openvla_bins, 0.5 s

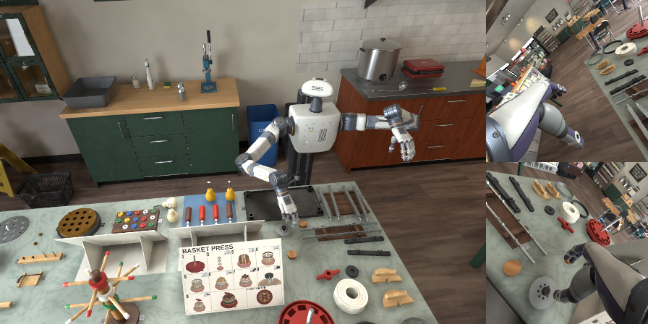R 234 283 1482, 3 78 62, 42 56 -72, 69, tips 15 5 124, 24 89 126, 6 89 126, -10 40 66, -21 39 60. L 790 -38 1503, 7 91 40, -17 -38 91, 96, tips 15 12 123, 21 -106 124, 4 -106 125, -13 -107 122, -28 -104 102. Base. Camera 1274, -3 -78 -62

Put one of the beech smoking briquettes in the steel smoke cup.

132 200 81 130 163 157 183 128 128 128 128 128 128 128 128 128 128 128 128 128 128 128 128 128 128 128 128 128 255 128 128 128 128 128 128 128 128 128 128 128 128 128 128 128 128 128 128
